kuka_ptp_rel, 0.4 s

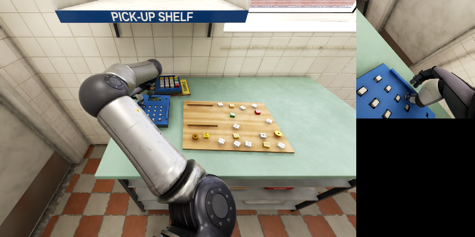R joints 123 9 -71 84 90 -84 -111, 455 -461 49, 0 0 -100, 93 37 0, 22, tips 13 22 104, 19 56 105, 5 57 105, -8 34 55. Torso joints 586. Base. Head -67 45. Camera 83 -77 462, 28 -65 -70, -92 -39 0

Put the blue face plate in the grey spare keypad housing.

GRIP(11.3)
SET_thumb({thumb_x 0.2, thumb_y 6.4, thumb_z 0.0})
SET_index({index_x 0.6, index_y -5.0, index_z 0.1})
SET_middle({middle_x 0.0, middle_y -6.4, middle_z 0.1})
